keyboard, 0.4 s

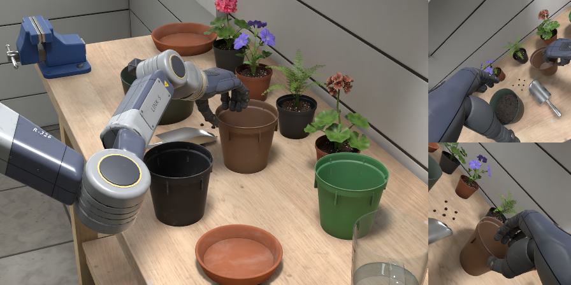R 13 650 1267, 25 93 27, 56 -37 74, 30, tips 15 24 124, 21 68 126, 4 70 125, -12 70 122, -28 72 109. L -206 394 1363, 0 100 0, -93 0 -38, 96, tips 15 12 123, 21 -106 124, 4 -106 125, -13 -107 122, -28 -104 102. Camera 790, 0 49 87, 100 0 0

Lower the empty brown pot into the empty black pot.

R> d4 f31 w6 x13 thumb 0 5 0 index 0 -8 0 middle 0 -6 0 ring 0 -7 0 little 0 -7 0
